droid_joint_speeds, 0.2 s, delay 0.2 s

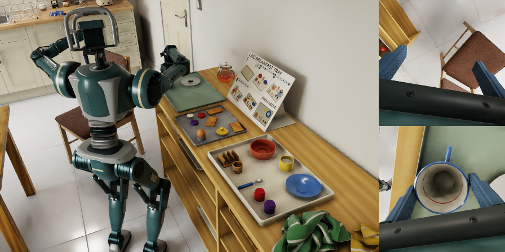R joints 86 8 -89 45 -85 74 -34, 628 -30 69, 10 25 -96, 94 -33 1, 85. L joints 103 66 -84 105 100 -105 41, 420 332 215, 0 0 -100, -1 100 0, 110. Torso joints 381. Base. Camera -1134 -899 976, 77 33 -55, 35 -93 -6

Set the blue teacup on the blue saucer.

[0.00, -0.02, 0.00, -0.05, 0.00, 0.00, -0.03, 0.30, 0.00, 0.00, 0.00, 0.00, 0.00, 0.00, 0.00, 0.00, 0.000, 0.000, 0.000, 0.00]
